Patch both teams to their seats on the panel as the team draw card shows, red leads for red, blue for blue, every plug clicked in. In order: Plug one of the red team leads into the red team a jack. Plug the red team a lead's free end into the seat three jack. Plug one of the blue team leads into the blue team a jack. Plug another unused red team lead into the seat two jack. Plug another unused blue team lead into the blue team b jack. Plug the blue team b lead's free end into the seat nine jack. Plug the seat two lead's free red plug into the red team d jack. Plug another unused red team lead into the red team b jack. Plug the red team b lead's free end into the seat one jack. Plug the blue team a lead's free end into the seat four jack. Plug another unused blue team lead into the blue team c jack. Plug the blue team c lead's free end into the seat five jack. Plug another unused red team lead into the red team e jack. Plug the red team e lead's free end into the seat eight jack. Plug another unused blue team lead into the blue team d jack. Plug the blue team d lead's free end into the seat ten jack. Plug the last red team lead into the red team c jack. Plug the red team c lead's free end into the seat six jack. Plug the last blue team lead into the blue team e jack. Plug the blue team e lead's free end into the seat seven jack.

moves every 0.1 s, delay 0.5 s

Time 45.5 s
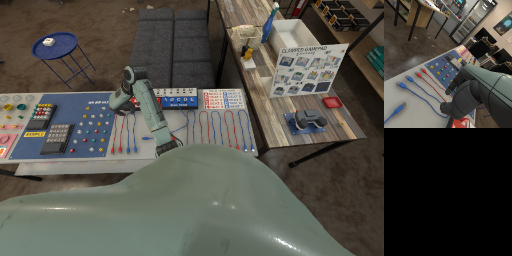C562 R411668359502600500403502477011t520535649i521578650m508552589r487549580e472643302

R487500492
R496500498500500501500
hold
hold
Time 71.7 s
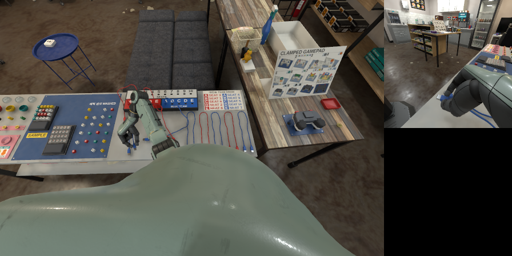C562 R419698332518586453407500464002t520541649i522570650m508554576r487552567e475646298

R532490541520509507500
R532492541521509507500
R532494541521509507500
R532496542520508507500
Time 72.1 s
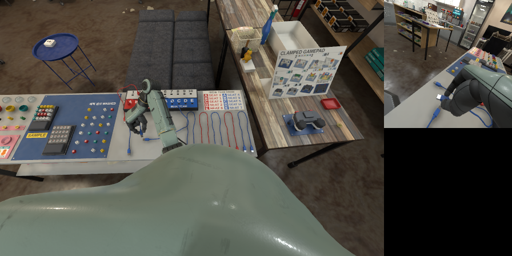C562 R430688348506596474403499474001t520542648i522570650m509554576r487552567e483649297

R531499542519508507500
R530502541518508507500
R528504539516507506500
R525505535514506504500
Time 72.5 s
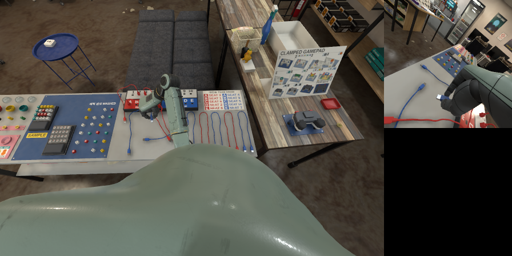C562 R444683368493600504401493487001t520542648i521570650m509554576r487552567e493652294

R521506530511505503500
R516509523508504503500
R510513515505502502500
R505513507503501500500t503510497i502489496
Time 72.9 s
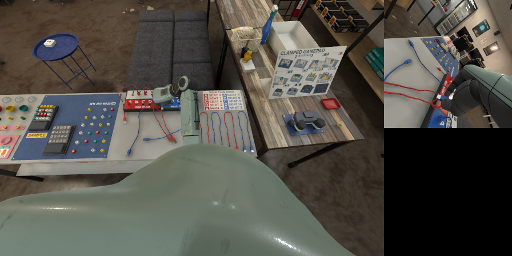C562 R458682388485593533401485496001t520542648i521570650m509554576r487552567e500653292

Rt503509498i502490497
Rt502504499i501494498
Rm500500501r500500501
Ri500495498
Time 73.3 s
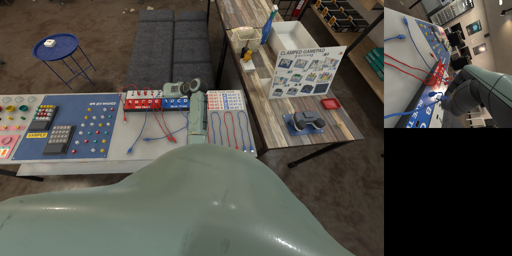C562 R468684402482585549402479501001t520542648i521570650m509554576r487552567e504653293

Rt501506498m500500502
hold
hold
hold
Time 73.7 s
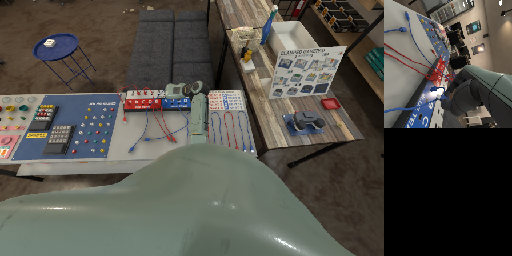C562 R469687404483584552402479501002t521541649i522570650m509554576r487552567e504653293

hold
hold
hold
R499506501500499500500
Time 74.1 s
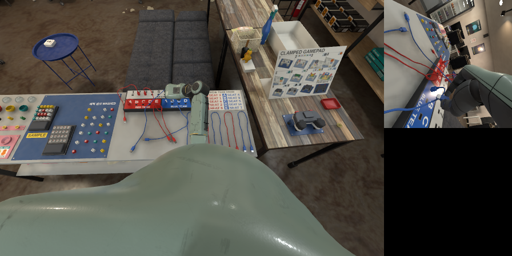C562 R469687404483584552402479501002t521541648i521571650m509554577r487552568e504653293

R499512502501497499500
R499515503
R499516503
R500514502
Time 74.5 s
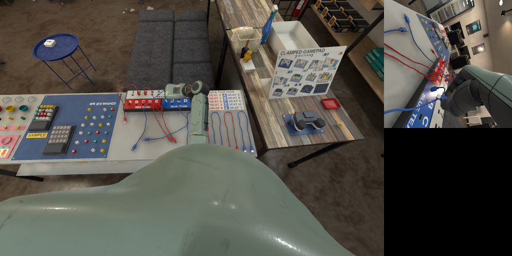C562 R469687404483584552402479501002t521541648i521571650m509554577r487552568e504653293

R500511501t499505499r500499501
R500508500
R500506500
R501504501
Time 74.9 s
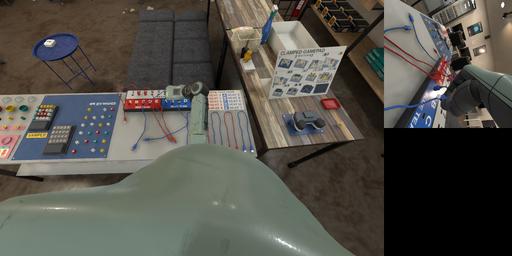C562 R468692404482584552402480498002t521541648i521571650m509554577r487552568e504652294

R502503503t501506498i501493498
R503502504501500499500t501508498i501492498m500500499r500501499
R503502503502500497500t501506498i501493498
R500502500506498493500i501494499
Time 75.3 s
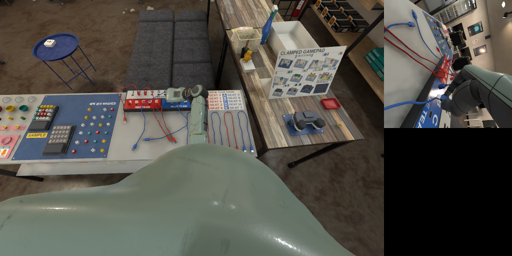C562 R468697405482584552402480498002t520541648i521571650m509554577r487551569e504652295

R497502497511495490500
R496503494514494491500m500500501r500500501
R496504493515494493500t501506499
R497504493514496495500
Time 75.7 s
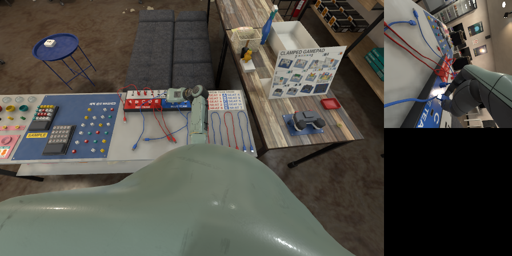C562 R469698406482583552402481498002t519541648i521571650m509554577r487551569e504651296

R497505493510500497500t502507499i501492498
R496506494506507498500t502509498i501491497m500500499r500500499
R496506494503513498500t503511497i502489496
R496504497497515499500t503513496i502488496
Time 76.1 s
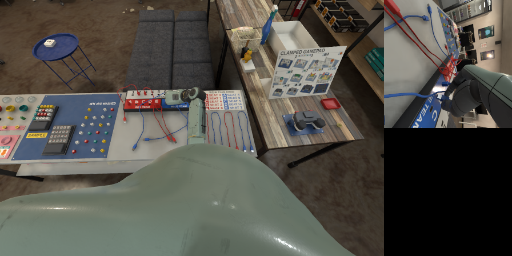C562 R469699405489577563401494490002t519541648i521571650m509554577r487552568e503654291

R497503499491513500500t504515496i502487496
R500502501490505501500i502487496
R502502501492498501500r500500499
R504503501496495500500m500501499
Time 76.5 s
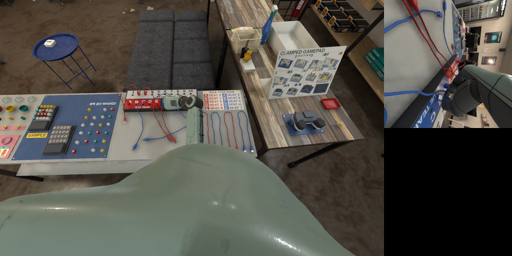C562 R467700403494566575400502491002t517541649i521570650m509554577r487552569e501658281

R504503500498495500500
R503503499
hold
hold
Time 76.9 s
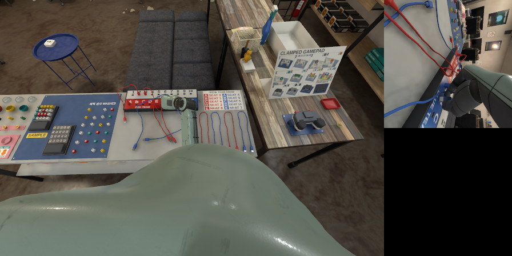C562 R467700403506572569400502507001t516542648i521569650m509554576r487552568e499659279

hold
hold
hold
hold
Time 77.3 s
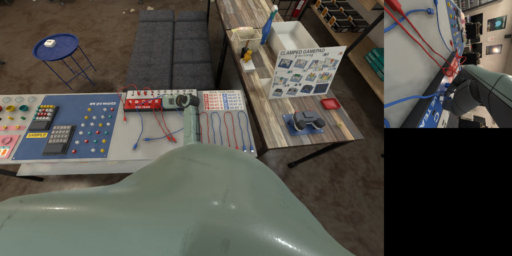C562 R468700403502574567400502500001t516542648i521570650m509555576r487552567e500658283

hold
hold
hold
hold
hold
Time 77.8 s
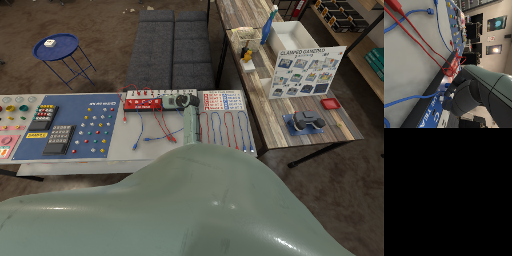C562 R468700403502574567400502500001t516542648i521570650m509555576r487552567e500658283

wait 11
R500500500
R500496501
R500492502496501504500
R501490502492503508500t504511497i502490497
R502492502487504512500t503507498i501493498
R501495502485504515500m500499501r500500501
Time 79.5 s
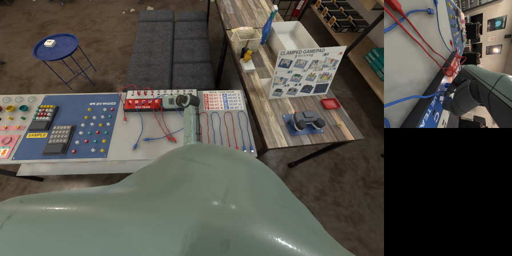C562 R468700403502574567400502500001t516542648i521570650m509555576r487552567e500658283

R501495503486504514500
R501496502488504511500m500499502
R501496501491503508500
R501496500494502506500
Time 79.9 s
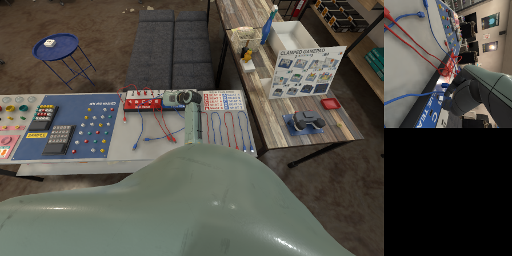C562 R468697403498580560400494504001t517542649i522570650m509555576r487552567e501657285

R500498500497501503500
R500500500499500501500
hold
hold
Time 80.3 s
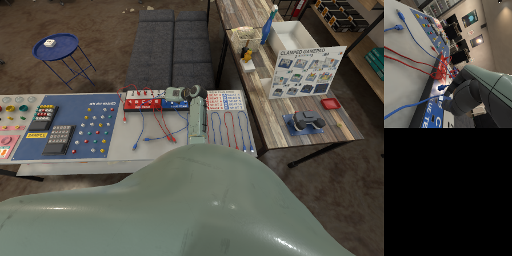C562 R468695403484588544404477513001t517541649i522570650m509553577r487552568e503653292

hold
R500501499505499499500
R500504499509498498500
R499508499506498498500
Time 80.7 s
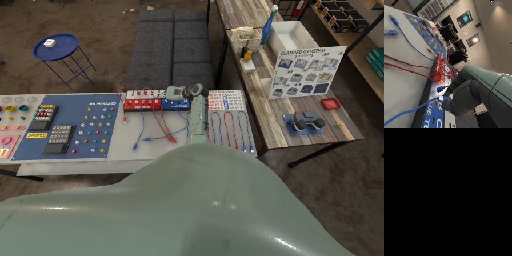C562 R468695403481589540405473515001t517541649i522570650m509553578r487552568e504652294

R499509500502499499500
R500508501
R501506501
R502504502
R502502503
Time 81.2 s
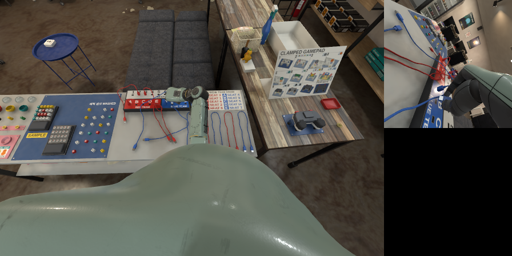C562 R468696403482586547404474510001t518541649i521570650m509553578r487552568e504654292

R502501503501500499500
R502501502503500498500
R500502500507498494500
R498502497511495490500
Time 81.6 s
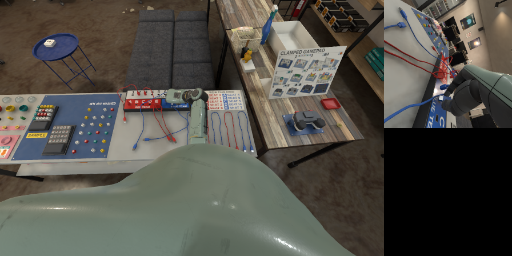C562 R468699403482586547404474510001t518541649i521570650m509553578r487552568e504653292

R497504495514494490500
R497505494515494493500
R498506494513496495500t503508498r500499501
R498507494511500497500t503510498i501491497m500500499
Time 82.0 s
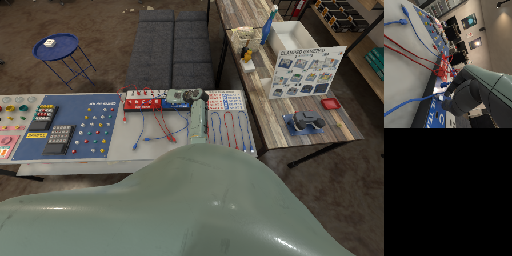C562 R469700404484585550403477509001t518541649i521570650m509553578r487552568e504653292

R496508494508506498500t504511497i502489496r499500500
R495507494504512499500t503512497i502488496
R495505496498514500500t503514496i502487496r500501499
R497504500493512501500t504515495i503485495m500501499
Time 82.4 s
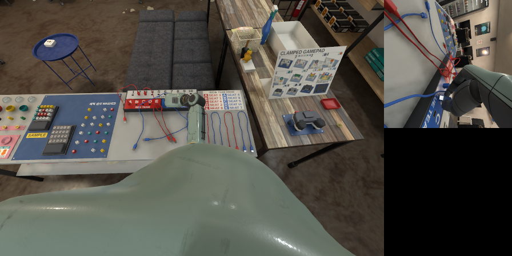C562 R468700403490574566401489497001t517542648i521570650m509553578r487552568e502656286

R500503502493505501500
R503503501494497501500
R504503500496494501500i502485495
R504502500499495500500
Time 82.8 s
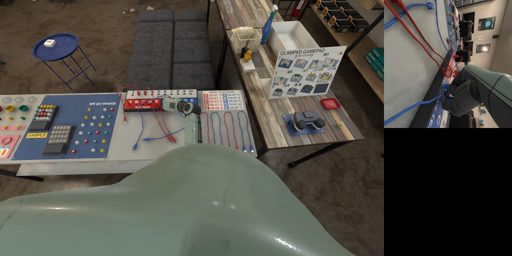C562 R467702402502569573401492510001t517542649i521570650m509553577r486551568e500660275

R503501500
hold
Rt502509498i501491497r500500499
Rt502505499i500494498
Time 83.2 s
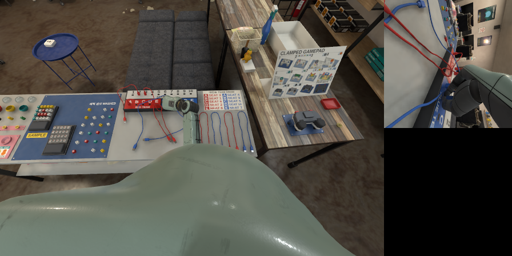C562 R468702401502574567401492512000t517543648i522570650m509554576r486552568e500659277

Rm500499501r500500501
hold
hold
hold
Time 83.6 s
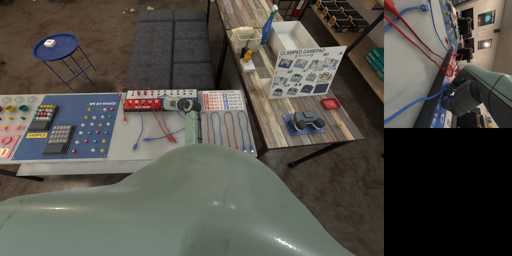C562 R469702401500574567401492509000t518544648i522568650m509554576r486552568e501659278

hold
hold
R500495500
R500489500
R501487500
